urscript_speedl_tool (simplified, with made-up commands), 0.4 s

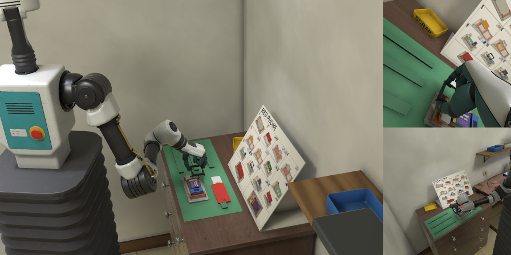R -44 1143 1627, 2 100 1, 98 -2 21, 28, tips 16 17 125, 14 76 125, 6 45 63, -10 43 56, -22 42 51. Base. Camera 1196, -3 51 86, 100 5 0

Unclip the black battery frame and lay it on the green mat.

speedl(in_tool([0.204, 0.096, 0.004, 0.00, 0.00, 0.00]), a=5)
rq_move(220)
set_thumb([-0.002, -0.006, 0.004])
set_index([-0.002, 0.009, 0.004])
set_middle([0.000, 0.000, 0.000])
set_ring([0.000, 0.000, 0.000])
set_little([0.000, 0.000, 0.000])
set_base([0.000, 0.000, 0.000])
